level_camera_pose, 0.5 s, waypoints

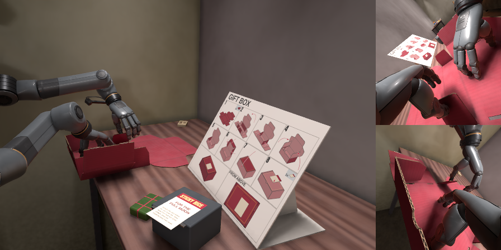R -327 412 909, 1 100 3, 42 -3 91, 96, tips 18 -13 121, 29 106 123, 6 107 124, -18 107 121. L -244 363 1044, 19 98 -2, -69 15 71, 56, tips 17 -11 124, 27 -83 125, 6 -84 125, -16 -84 121. Base. Camera 429, 0 29 96, 100 -2 0
R418603477501600503542497591096t500500500i500500500m500500500r500500500 L439591511519598498431515571056t500500500i500500500m500500500r500500500 B500500500

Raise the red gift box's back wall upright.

R419607477498600498542502591096t500506501i500501500m500504502 L438590513519598503436510576056t499501500i500501500
